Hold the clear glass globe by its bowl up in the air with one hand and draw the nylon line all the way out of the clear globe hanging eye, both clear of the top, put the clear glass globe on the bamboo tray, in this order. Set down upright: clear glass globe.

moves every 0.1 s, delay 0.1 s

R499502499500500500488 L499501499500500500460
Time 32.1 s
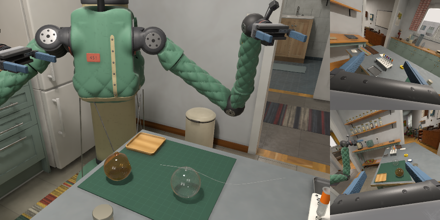C525 R408553447594511468468502405110e277638506 L597536458520507402402498480110e592642571

R505504497501501501500 L496504495502501499460
R514507493502502502500 L491510490504502497460
R525511489503503504500 L485517484507504494500
R535515486504505506500 L480522479510506492500
R542517484505506507500 L476526476512508491460
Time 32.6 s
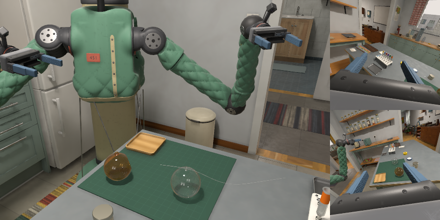C525 R416556444592516465465503407098e281638500 L592541454516513402401506484085e594640572

R547519482505507507500 L474529474513509490460
R549521480505507508500 L473530473513510489465
R549521480506507508500 L473530472513511489500
R548521481506508508500 L472530473513511490500
R548521481505508508500 L472530473512512490500
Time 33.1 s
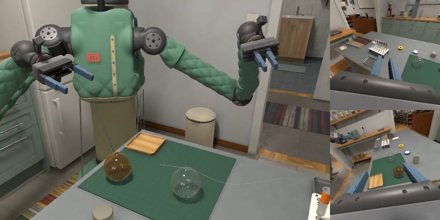C525 R442566434584532457453507412098e302636481 L579556440504533406404526505020e602628575

R548521480505508508500 L473531473512513490500
R549522479505508508500 L473531473512513490500
R548523479505508508500 L473531473511514491500
R547523479505508508500 L473531474510515491500
R546523479505508507500 L474530474510515491500e500493478
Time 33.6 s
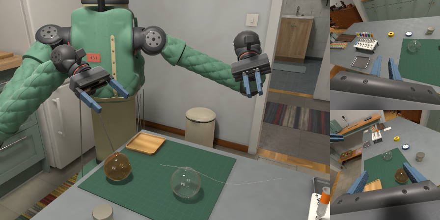C525 R467577423572547449440507420098e329634466 L565572427491552415414539533020e609613570

R547525478505509507500 L473531473510515491500e496500472
R546526478505509508500 L474532473509515492500e493505471
R544526478505509508500 L476532475509516493500e491507471
R544527477505509507500 L476533475509517493500
R542529475504509507500 L477534475508517493500
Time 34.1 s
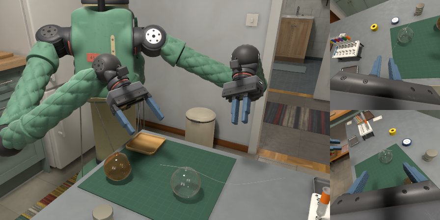C525 R492590411556561444427505432098e355629458 L552589414479568430434543561020e606612554

R536528476503508507500 L480531478507515494500
R528526478503507506500 L484527482506513496500
R521522482503505504500e529488496 L487521486505511497500
R513517487502504503500e515482492 L491516490503508498500
R505511493e506483492 L494508495502504498500
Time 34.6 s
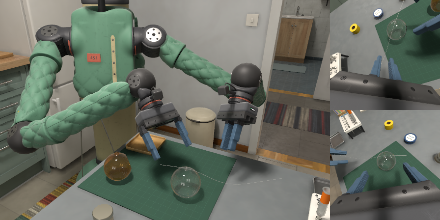C525 R508603400542570442419501441098e374624456 L544603404469577444455540580020e599616539

Re505490496
hold
hold
hold
hold
hold
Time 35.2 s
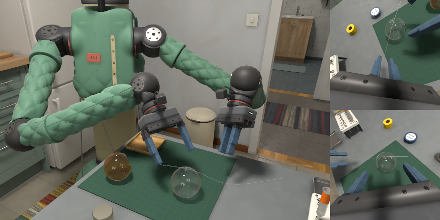C525 R509604398541570442419500442098e374621454 L543604403469578446457540581020e598617537

hold
R498501500
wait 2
R500501500 L498501500
R501506497 L495506497
R503511493 L492512493
R506517489500501500500 L490518489500500501500
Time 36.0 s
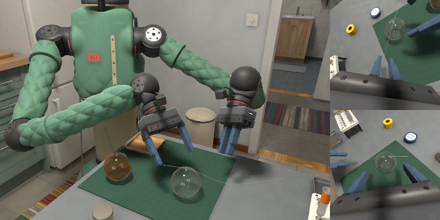C525 R509605398541570442419500442098e374621454 L542605402469578446457540581020e598617537

R509521486 L489522486
R511522485 L489525484
R511520484 L490523484
R509516487 L491519487
R506513490 L493515490e493510498
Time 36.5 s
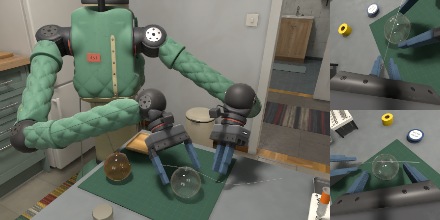C525 R514615390540571442418500443098e378622455 L537616395468578446457539581020e593623532

R505509494 L494511493
R502506496 L496507496
R501503498 L499503498
hold
hold
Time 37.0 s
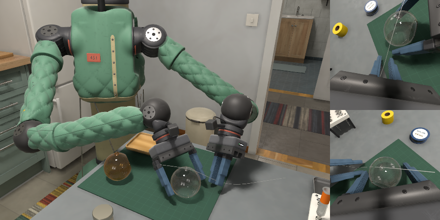C525 R517620387541571442418500443098e380623456 L535622391469578446457539581020e590626530

R499499501500500500494 L499500501500500500494
hold
hold
L499499501499500500495
R498500501500500500494
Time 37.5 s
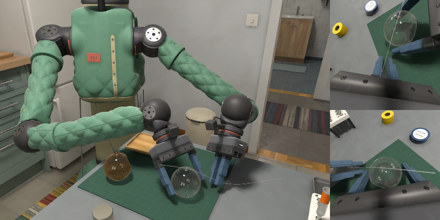C525 R517620387540571442418500443092e380623456 L535622391468578446457539581009e590626530

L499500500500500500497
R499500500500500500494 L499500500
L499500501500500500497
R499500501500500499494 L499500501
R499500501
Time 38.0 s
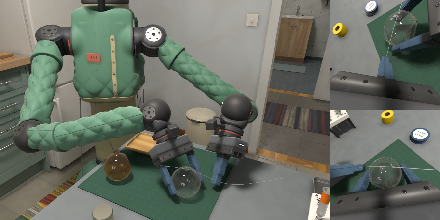C525 R517620386540571442418500443079e380623456 L535622391468578445457539581000e590626530

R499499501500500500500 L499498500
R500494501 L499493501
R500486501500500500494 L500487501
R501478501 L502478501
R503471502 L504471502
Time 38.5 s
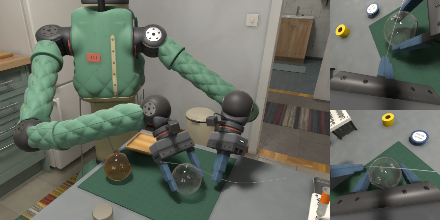C525 R517616387541571442418500443079e380622455 L535618391468578445457539581000e590625530

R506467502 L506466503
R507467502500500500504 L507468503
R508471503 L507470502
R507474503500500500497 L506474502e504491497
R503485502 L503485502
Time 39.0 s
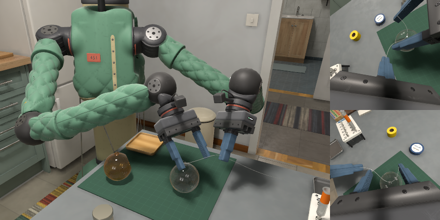C525 R521600387541571442418500443073e386612452 L539601392468577445457540581000e592618526

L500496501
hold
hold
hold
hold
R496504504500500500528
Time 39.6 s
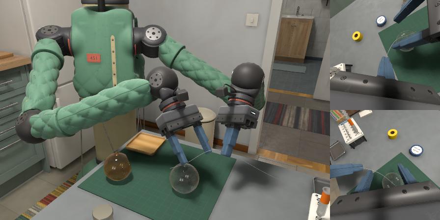C525 R521597387540571442418500443070e387610451 L540599392468578445457539581000e592617525

R492509507
R488515510
R486519512
R487523512
R489525510
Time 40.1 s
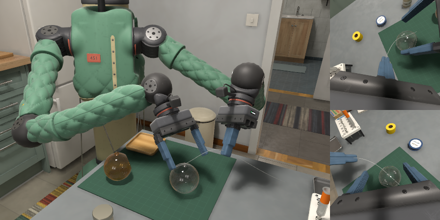C525 R517604392540571442418500443098e382615452 L540599392468578445457539581000e592617525

R492526505499500500500
R496527501
R499524497
R502517494
R503511495
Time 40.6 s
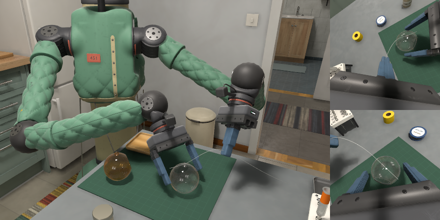C525 R515617393540570442418500443098e377623455 L540599392468578445457539581000e592617525

R502506497
R500502498
hold
R499500501
R499500501500500500494
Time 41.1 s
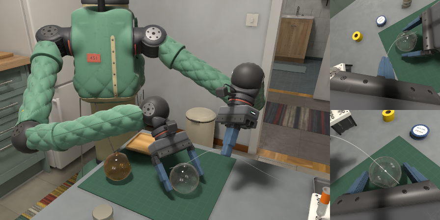C525 R516620391540571442418500443098e378624455 L540599392468578445457539581000e592617525

hold
R499500501500500500494
R499500501500500500494
R499500501500500499494
R500499501500500499494
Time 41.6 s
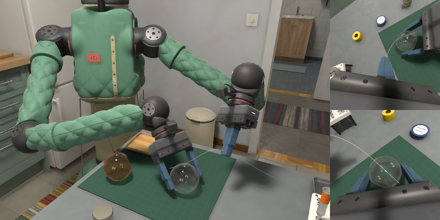C525 R516620391540571442418500443082e378624455 L540599392468578445457539581000e592617525

R499500501500500500494
R499500500500500500494
hold
hold
R499499501500500500494
R499494501
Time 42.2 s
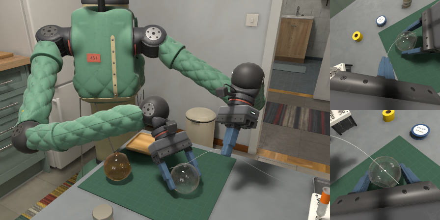C525 R516620391541571442418500443078e378624456 L540599392468578445457539581000e592617525

R500487501
R501479500
R502473499
R504467498
R506465496
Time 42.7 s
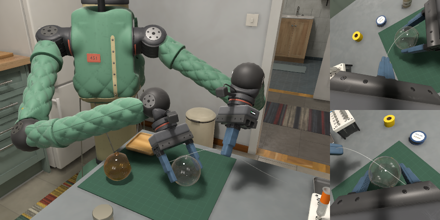C525 R516612391541571442418500443078e380619454 L540599392468578445457539581000e592617525

R506468496e520480495
R505476496e518485497
R503486498
R500494500499500500500
hold
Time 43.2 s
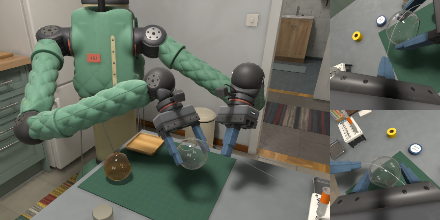C525 R520598388541571442418500443078e385611451 L540599392468578445457539581000e592617525

hold
R499491500 L499490501
R499480500 L499478501
R499467501 L499466501
R498462501 L499461501
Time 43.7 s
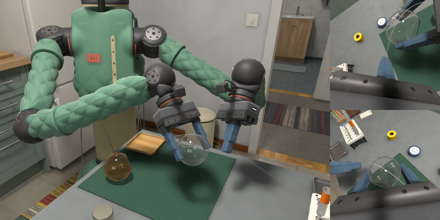C525 R520593388541570442418500443078e386609450 L540595392468577445457540581000e593615524

R499458501 L500457501
R499459501 L501456502
R499460501 L507457503e502482491
R499463501 L516461505e504484497
R499472501 L527471507
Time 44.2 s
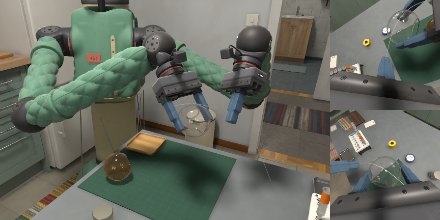C525 R519573388540570442418500443078e389596446 L542573393468578445457539581000e592605516

R499483501e513488500 L536482509
R499494501e510498502 L540493510
Re509499502 L541498510
L537499509
L533499508
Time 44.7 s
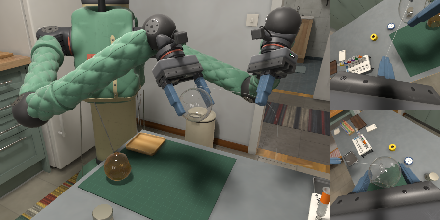C525 R520565388540570442418500443078e391592446 L561564397468577445457539581000e598599522

R498500501 L525500507
L518500505
L508500503
L502500501
hold
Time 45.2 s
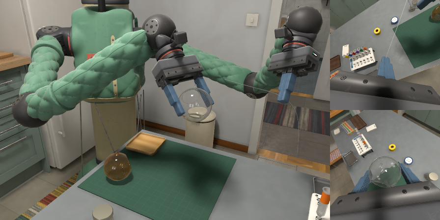C525 R519565388540570442418500443078e391592446 L573564399468577445457539581000e601597527

hold
L499500501
hold
hold
hold
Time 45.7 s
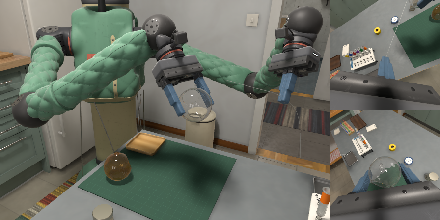C525 R520565388540570442418500443078e391592446 L574564399468578445457539581000e601597527

hold
hold
hold
hold
hold
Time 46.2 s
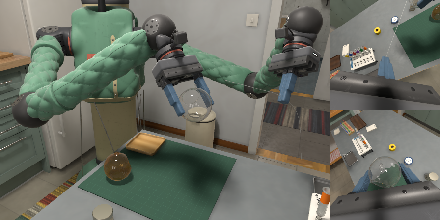C525 R519565388540570442418500443078e391592446 L574564399468578445457539581000e601597527

hold
hold
hold
hold
R494501510500499500500 L495507500
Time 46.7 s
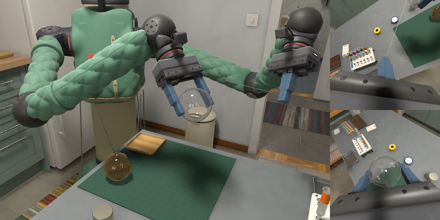C525 R519565388540570442418500443078e391592446 L574564399468578445457539581000e601597527

R488504519 L490515499
R481507529500498500500 L483522497
R476510536501497500500 L478525496
R474513541501497500500 L474530495e496519506
R473516544500497500500 L471531495e494520503
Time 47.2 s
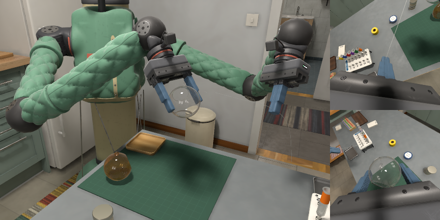C525 R513567400542570443420500440078e383598446 L567573398468578445457539581000e601602528

R472519546500497500500 L468532494
R472522546501497500500e471506499 L468530494
R473524543501497500500e471504499 L468529494
R473527543501496500500 L467531493
R475533541501496501500 L468531493
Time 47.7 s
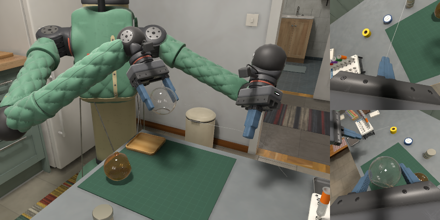C525 R500577423545570445423500437078e367606447 L552589395468578445457540581000e596611527

R477535537500497501500 L469530493
R479541534500497500500 L468532494
R482544529501497500500 L470531494500500499500
R487545522501497500500 L473531495
R491545515 L477530496e491518502
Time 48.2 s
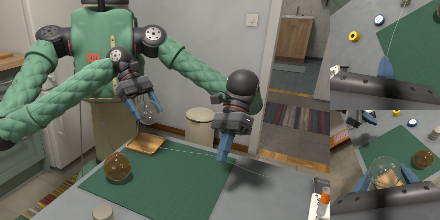C525 R489596442549570448427500432078e353621454 L536605392469578445457540581000e591620525

R494540509 L483527497
R497532505 L489524498
R498524502 L495517499
R499517501 L498512500
R499511500 L499508501
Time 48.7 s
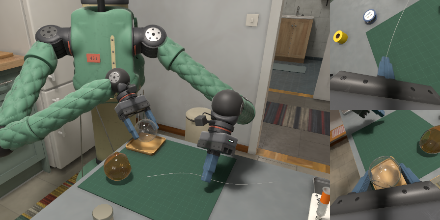C525 R486615446549571449428500431078e346632461 L528619390469578446457540581000e587626525

R499507500 L499506501
R499505500 L499503500
L499502500
L499501500
R499501500
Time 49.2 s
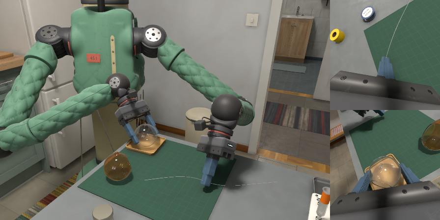C525 R486619446549571449428500431078e345634462 L528621390469578445457540581000e587627526

hold
hold
R499500501500500500520 L499500500500500500520
hold
hold
R499501500
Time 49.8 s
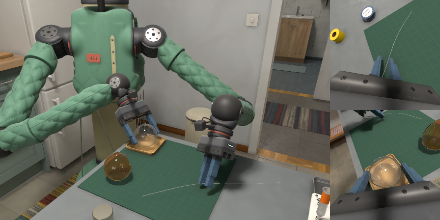C525 R486619446549571449428500431098e345634462 L528621390469578445457540581020e587627526

R499500500 L499499501
R496494503 L501493503
R493485506 L503484506
R491473509 L504472510
R489464510 L505462512
